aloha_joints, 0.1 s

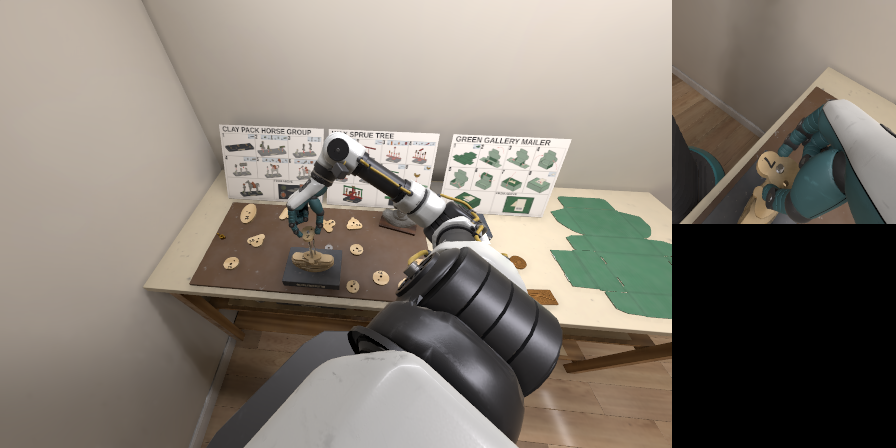R joints 12 56 118 100 -91 -14, 356 -263 228, -34 21 -92, 55 84 -1, 19, tips 15 21 124, 15 67 125, 7 44 67, -10 41 60, -21 40 54. Torso joints 446. Base. Head -45 50. Camera 45 -60 694, 45 -45 -77, -71 -71 0
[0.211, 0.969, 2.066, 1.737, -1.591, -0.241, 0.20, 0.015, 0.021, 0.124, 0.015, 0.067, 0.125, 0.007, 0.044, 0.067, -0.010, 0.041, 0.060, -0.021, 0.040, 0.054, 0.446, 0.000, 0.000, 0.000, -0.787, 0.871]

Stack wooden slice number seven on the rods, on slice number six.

[0.165, 1.024, 2.101, 1.731, -1.503, -0.231, 0.04, 0.014, 0.025, 0.123, 0.015, 0.062, 0.124, 0.007, 0.044, 0.067, -0.010, 0.041, 0.060, -0.021, 0.040, 0.054, 0.446, 0.000, 0.000, 0.000, -0.786, 0.872]
